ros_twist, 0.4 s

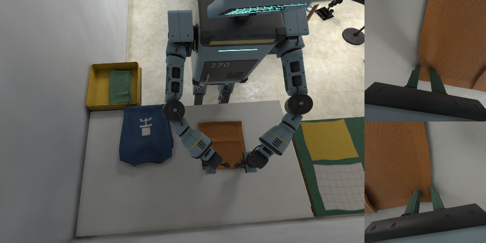R 539 -112 36, -1 1 -100, 100 -1 -1, 26. L 543 101 36, -2 -1 -100, -100 1 2, 26. Base. Camera 658 -280 1114, -35 3 -94, 6 100 1

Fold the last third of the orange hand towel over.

right_twist: {linear: {x: -0.009, y: 0.000, z: -0.001}, angular: {x: 0.00, y: 0.01, z: 0.00}}
right_gripper: {position: 0.014}
left_twist: {linear: {x: -0.010, y: 0.000, z: -0.003}, angular: {x: -0.01, y: 0.00, z: 0.00}}
left_gripper: {position: 0.013}
cmd_vel: {linear: {x: 0.000, y: 0.000}, angular: {z: 0.000}}
